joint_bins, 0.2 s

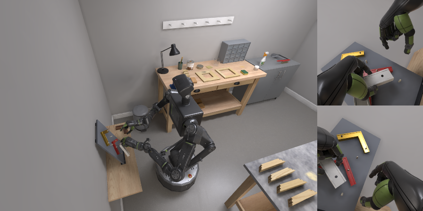R joints 19 30 -44 122 -33 -57 73, 524 -104 151, 73 17 -66, 68 -11 73, 36, tips 15 11 124, 15 82 126, 7 44 75, -10 40 66, -21 39 59. L joints 43 38 -66 109 -23 -29 62, 551 20 150, 72 -30 -62, -41 53 -74, 16, tips 16 -26 124, 16 -69 125, 7 -45 63, -10 -43 56, -22 -42 51. Torso joints 378. Base. Camera 484 805 1227, -22 -72 -66, -96 29 0

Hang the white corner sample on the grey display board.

119 120 137 131 122 110 138 96 128 128 128 128 128 128 128 128 128 128 128 128 128 128 128 151 125 110 113 143 148 115 3 128 128 128 128 128 128 128 128 128 128 128 128 128 128 128 128 128 128 128
